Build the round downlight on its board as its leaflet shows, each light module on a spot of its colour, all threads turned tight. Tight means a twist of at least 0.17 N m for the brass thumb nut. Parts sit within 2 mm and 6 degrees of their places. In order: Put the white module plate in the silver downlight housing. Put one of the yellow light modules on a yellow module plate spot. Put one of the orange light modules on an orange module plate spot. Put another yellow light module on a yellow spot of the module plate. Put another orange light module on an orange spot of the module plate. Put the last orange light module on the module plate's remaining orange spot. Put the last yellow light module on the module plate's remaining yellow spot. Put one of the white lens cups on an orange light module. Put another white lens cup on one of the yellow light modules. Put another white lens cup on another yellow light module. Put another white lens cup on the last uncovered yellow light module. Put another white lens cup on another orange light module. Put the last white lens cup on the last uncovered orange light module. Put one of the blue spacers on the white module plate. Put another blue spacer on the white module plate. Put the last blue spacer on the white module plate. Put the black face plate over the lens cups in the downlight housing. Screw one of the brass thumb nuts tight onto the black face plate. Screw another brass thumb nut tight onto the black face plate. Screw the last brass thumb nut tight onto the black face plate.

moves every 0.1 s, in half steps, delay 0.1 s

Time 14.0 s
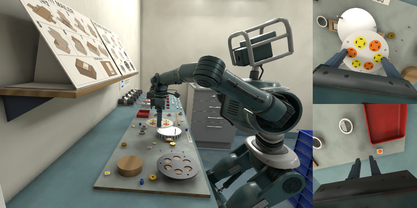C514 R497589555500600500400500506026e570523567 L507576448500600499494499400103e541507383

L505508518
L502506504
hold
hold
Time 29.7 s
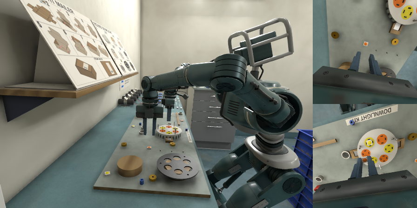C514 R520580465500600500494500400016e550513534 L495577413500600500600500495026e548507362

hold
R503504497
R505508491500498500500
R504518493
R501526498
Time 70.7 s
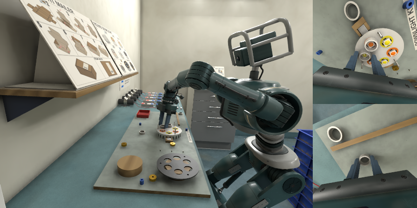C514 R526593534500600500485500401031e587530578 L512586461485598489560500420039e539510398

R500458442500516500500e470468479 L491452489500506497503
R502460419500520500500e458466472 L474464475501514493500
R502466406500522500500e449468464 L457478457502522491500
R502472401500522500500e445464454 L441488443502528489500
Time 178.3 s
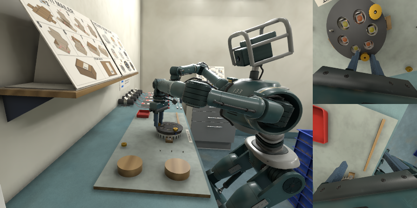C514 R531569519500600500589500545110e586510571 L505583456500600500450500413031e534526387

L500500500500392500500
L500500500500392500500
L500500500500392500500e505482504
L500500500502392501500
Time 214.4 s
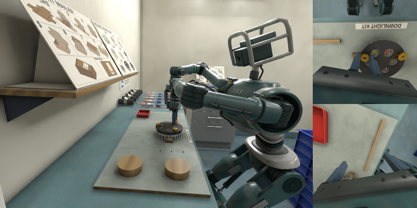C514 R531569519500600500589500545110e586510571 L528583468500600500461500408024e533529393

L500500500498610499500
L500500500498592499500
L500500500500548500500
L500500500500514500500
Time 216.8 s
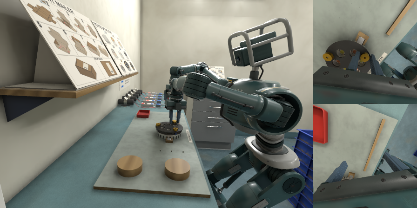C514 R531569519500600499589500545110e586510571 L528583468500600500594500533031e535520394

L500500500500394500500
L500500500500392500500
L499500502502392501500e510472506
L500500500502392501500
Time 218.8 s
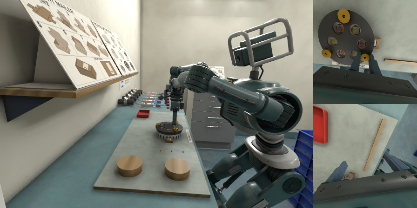C514 R531569519500600499589500545110e586510571 L528583468500600500527500596024e537515394

L500500500498608499500
L500500500498608499500
L500500500500608500500
L500500500500608500500e497512497
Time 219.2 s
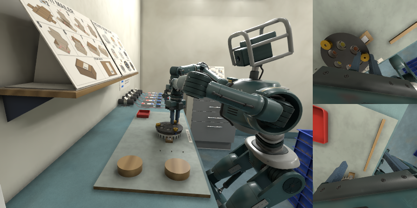C514 R531569519500600499589500545110e586510571 L528583468500600500589500546024e535520394

L500500500498608499500
L500500500498608499500
L500500500498608499500
L500500500500608497500
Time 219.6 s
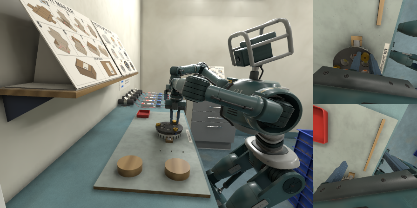C514 R531569519500600499589500545110e586510571 L528583468499600500594501467024e534523393

L500500500500608497500
L500500500498608499500
L500500500500608500500
L500500500498608499500
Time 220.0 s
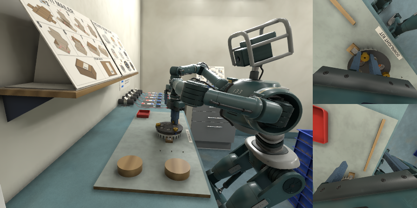C514 R531569519500600500589500545110e586510571 L528583468500600500541500409024e534527393

L500500500498608499500e499506502
L500500500500608500500
L500500500500610500500
L500500500498608499500
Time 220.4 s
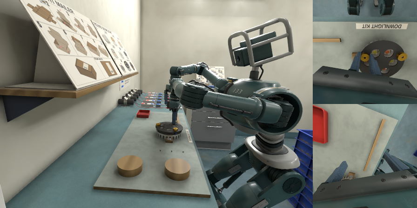C514 R531569519500600500589500545110e586510571 L528583468500600500462500408024e533529393

L500500500498608499500
L500500500500602500500
L500500500500564500500
L500500500500522500500
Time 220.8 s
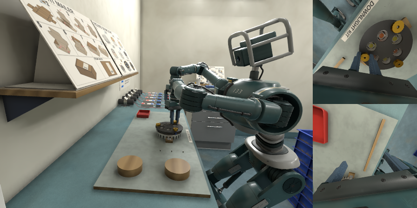C514 R531569519500600500589500545110e586510571 L528583468500600500407500463024e533532393

hold
hold
L500500500500454500510
L500500500500410500507
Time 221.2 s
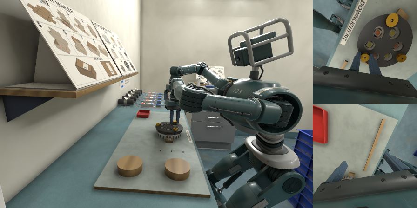C514 R531569519500600500589500545110e586510571 L528583468500600500404500472024e533532393

L500500500502394501500e503482500
L500500500502392501500
L500500500500392500500
L501500498500392500500
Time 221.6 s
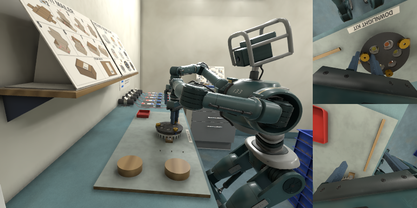C514 R531569519500600499589500545110e586510571 L528583468500600500448500415031e533529393

L500500500500390500500
L500500500502392501500
L500500500502394501500
L500500500500392500500
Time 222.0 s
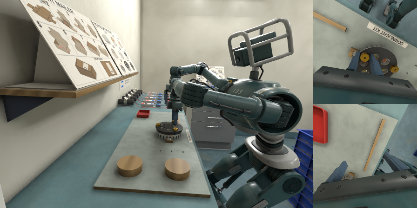C514 R531569519500600500589500545110e586510571 L528583468500600500526500403031e533527393

L500500500500390500500e504480501
L500500500502392501500
L500498500502392501500
L500500500500392500500
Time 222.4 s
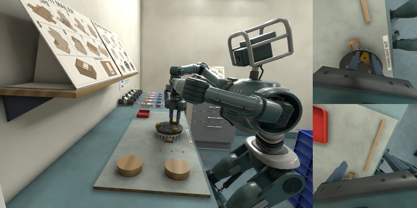C514 R531569519500600500589500545110e586510571 L528583468500600500588500453031e534524393

L500500500500392500500
L500500500502392501500
L500500500502392501500e507474504
L500500500500392500500
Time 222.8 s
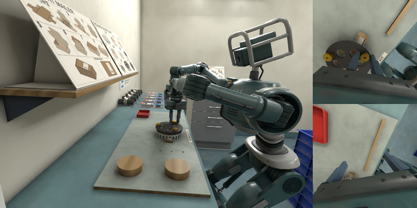C514 R531569519500600500589500545110e586510571 L528583468500600500595500532031e535521393

L500498500500392500500
L500500500502392501500
L500500500502392501500
L500500500500392500500
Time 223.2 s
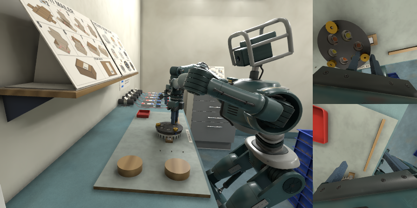C514 R531569519500600500589500545110e586510571 L528583468500600500542500591031e537516394

L499498502500392500500
L500500500500392500500
L500500500502392501500e515468508
L500500500502392501500
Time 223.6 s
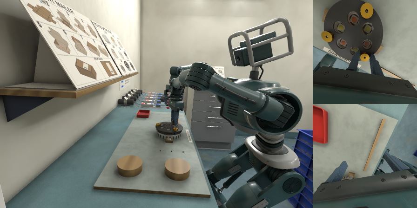C514 R531569519500600500589500545110e586510571 L528583468500600500453500588031e539509396

L500498500500392500500
L500500500500406500484
L500500500500482500500
L501500498500564500500
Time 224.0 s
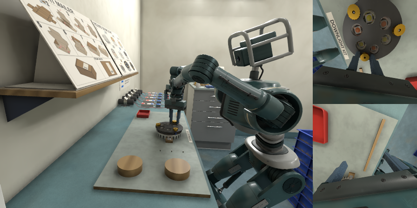C514 R531569519500600500589500545110e586510571 L528583468500600500408500540030e542505398

L498500499500602500500
L498500499498608499500
L498500499498608499500
L498500499498608499500
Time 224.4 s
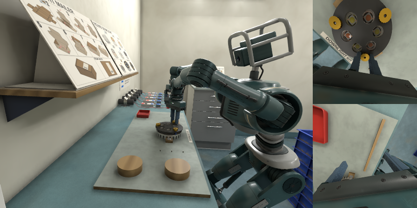C514 R531569519500600500589500545110e586510571 L528583468500600500448500586024e539510396

L498500499500608500500
L500500500500608500500
L500500500500608500500
L500500500498608499500
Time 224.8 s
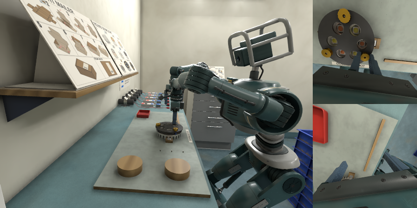C514 R531569519500600499589500545110e586510571 L528583468500600500527500596024e537515394

L500500500498608499500
L500500500500608500500
L500500500500610500500
L500500500500610500500e496514502
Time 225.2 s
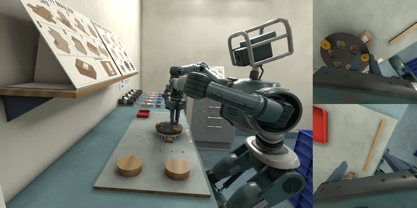C514 R531569519500600499589500545110e586510571 L528583468500600500588500547024e535520393

L500500500498608499500
L500500500498608499500
L500500500498608499500
L500500500500608500500
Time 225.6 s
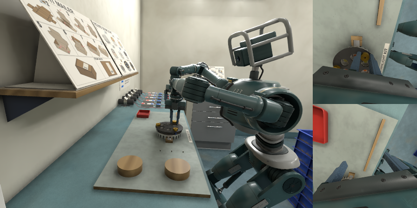C514 R531569519500600499589500545110e586510571 L528583468500600500594500467024e534524393

L500500500498608499500
L500500500498608499500
L500500500498608499500
L500500500498608499500e498508499
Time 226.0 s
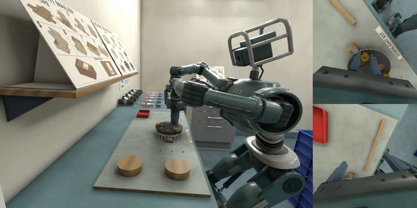C514 R531569519500600500589500545110e586510571 L528583468499600500541500409024e533527393

L500500500498608499500
L500500500498608499500
L500500500498608499500
L500500500498608499500
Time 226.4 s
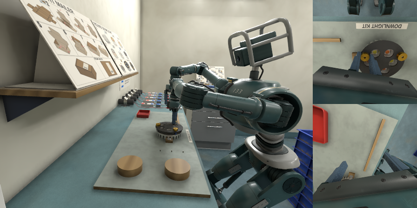C514 R531569519500600500589500545110e586510571 L528583468500600500462500407024e533530393

L500500500498610499500
L500500500500602500500
L500500500500562500500
L500500500500522500500
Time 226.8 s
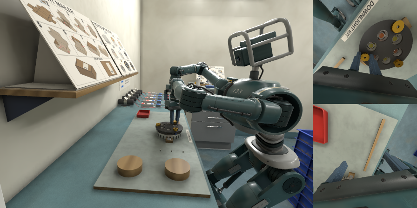C514 R531569519500600500589500545110e586510571 L528583468500600500405500468024e533532393

hold
hold
L500500500500456500510
L500500500500410500507e502488501
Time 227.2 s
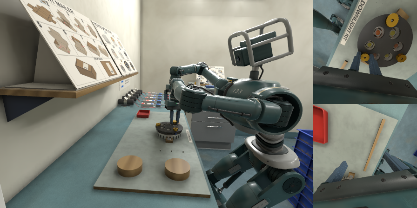C514 R531569519500600500589500545110e586510571 L528583468500600500404500472024e533532393

L500500500500392500500
L501500498500392500500
L500500500502392501500
L500500500502392501500
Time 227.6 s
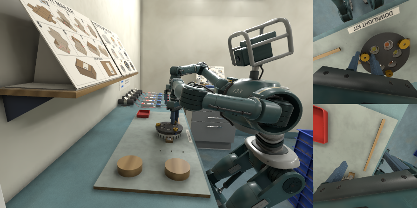C514 R531569519500600500589500545110e586510571 L528583468500600500448500415031e533530393

L500500500500392500500e503484500
L500500500500392500500
L500500500500392500500
L500500500500392500500
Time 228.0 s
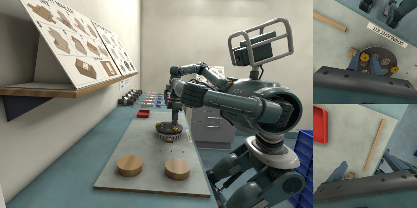C514 R531569519500600500589500545110e586510571 L528583468500600500526500404031e533527393

L500500500502392501500
L500500500502392501500e504482498
L500500500500392500500
L500498500500392500500
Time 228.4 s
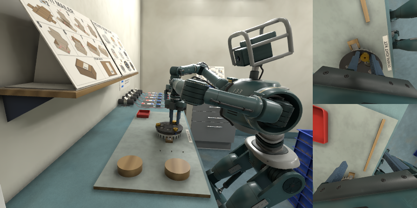C514 R531569519500600500589500545110e586510571 L528583468500600500588500453031e534525393

L500498500502392501500
L500500500502392501500
L500500500500392500500e507476504
L500500500500392500500
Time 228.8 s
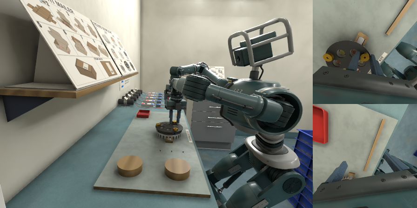C514 R531569519500600500589500545110e586510571 L528583468500600500595500532031e535521393

L500500500500392500500
L500500500500392500500
L500500500500392500500
L500500500502392501500
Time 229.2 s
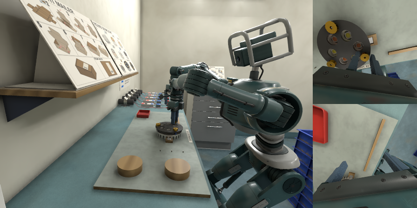C514 R531569519500600500589500545110e586510571 L528583468500600500542500591031e536517394

L500500500502392501500
L500498500500392500500e512472508
L500500500500392500500
L500500500500392500500
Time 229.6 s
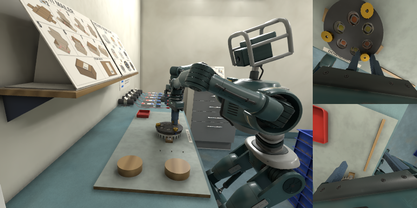C514 R531569519500600500589500545110e586510571 L528583468500600500453500588031e539510396

L500500500500394500500
L500498500500406500484
L500500500500482500500
L500500500500564500500
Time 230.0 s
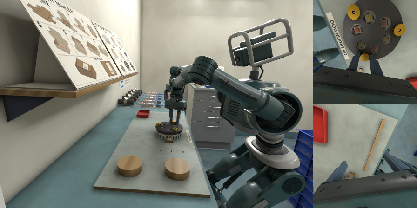C514 R531569519500600500589500545110e586510571 L528583468500600500408500540025e541506397

L500500500500602500500
L500500500500608500500
L500500500498608499500
L500500500498608499500
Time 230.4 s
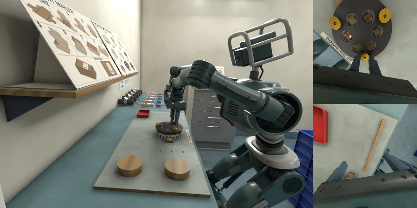C514 R531569519500600500589500545110e586510571 L528583468500600500449500586024e539511395

L500500500500608500500
L500500500500608500500
L500500500498608499500e494516498
L500500500498608499500
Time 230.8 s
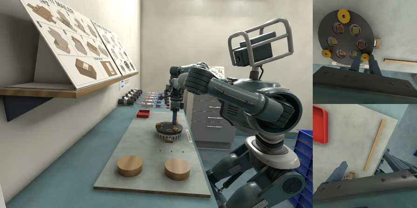C514 R531569519500600500589500545110e586510571 L528583468500600500527500596024e536516394

L500500500500608500500
L500500500500610500500
L500500500500608500500
L500500500498608499500
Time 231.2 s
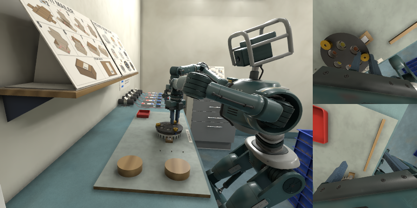C514 R531569519500600500589500545110e586510571 L528583468500600500589500546024e535520393

L500500500498608499500
L500500500500608500500
L500500500500608500500
L500500500498608499500e498508499
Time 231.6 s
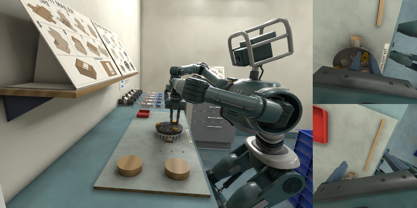C514 R531569519500600499589500545110e586510571 L528583468500600500595500467024e534524393

L500500500498608499500
L500500500498608499500
L500500500498608499500
L500500500498608499500
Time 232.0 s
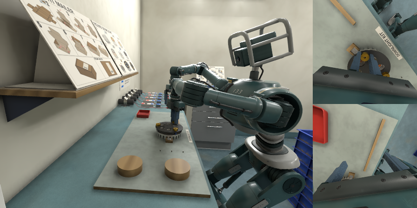C514 R531569519500600499589500545110e586510571 L528583468500600500541500409024e534527393

L500500500498610499500
L500500500498608499500
L500500500498608499500
L500500500500608500500
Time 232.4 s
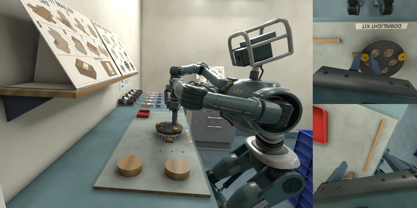C514 R531569519500600500589500545110e586510571 L528583468500600500461500408024e533530393

L500500500500608500500
L500500500500600500500
L500500500500562500500
L500500500500524500500
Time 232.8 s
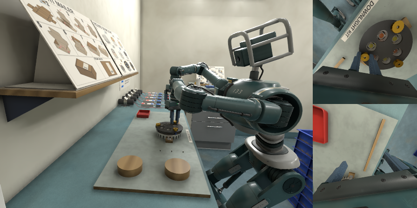C514 R531569519500600500589500545110e586510571 L528583468500600500407500462024e533533393

hold
hold
L500500500500456500510e502488501
L500500500500412500507
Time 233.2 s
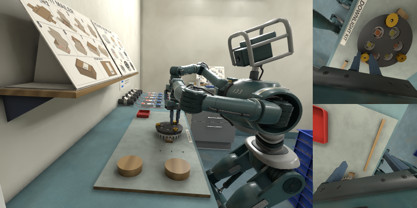C514 R531569519500600500589500545110e586510571 L528583468500600500404500472024e533533393

L500500500500396500500
L500500500500396500500
L500500500500398500500
L500500500502396501500
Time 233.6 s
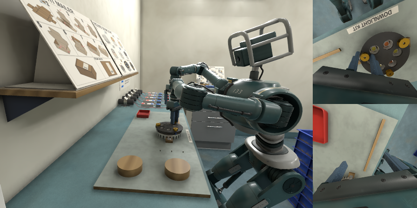C514 R531569519500600500589500545110e586510571 L528583468500600500445500416031e533530393

L500500500502396501500
L500500500500396500500e503484500
L500500500500396500500
L500500500500398500500
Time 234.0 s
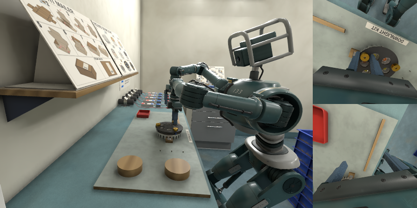C514 R531569519500600500589500545110e586510571 L528583468500600500529500404031e534527393

L500500500500398500500
L500500500502396501500
L500500500502396501500
L500500500502396501500e504480501
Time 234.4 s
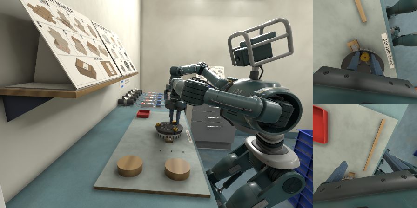C514 R531569519500600500589500545110e586510571 L528583468500600500583500444031e534525393

L500500500500396500500
L500500500500396500500
L500500500500398500500
L500498500502396501500
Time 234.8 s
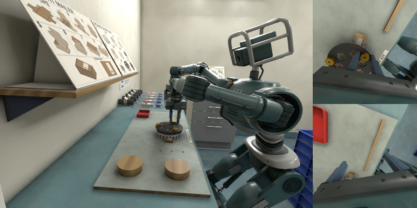C514 R531569519500600500589500545110e586510571 L528583468500600500598500519031e535522393

L500498500502396501500
L500500500500396500500e507476504
L500500500500398500500
L500500500500398500500
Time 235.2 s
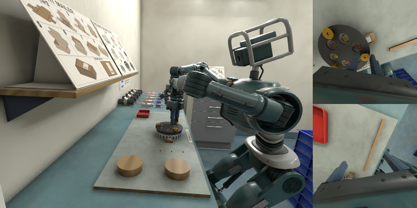C514 R531569519500600500589500545110e586510571 L528583468500600500557500582031e536518394

L500500500502396501500
L500500500500396500500
L500500500500396500500
L500500500500410500484
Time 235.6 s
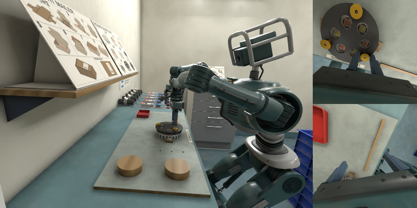C514 R531569519500600500589500545110e586510571 L528583468500600500482500598031e537514395

L500498500500482500500
L500500500500560500500
L500500500500596500500
L500500500500602500500
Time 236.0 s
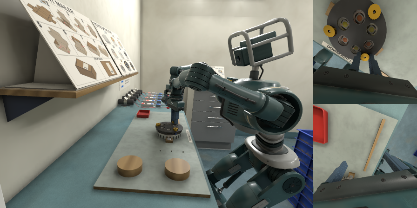C514 R531569519500600499589500545110e586510571 L528583468500600500468500595024e538513395

L500500500498604499500e494516498
L500500500498604499500
L500500500500602500500
L500500500500602500500
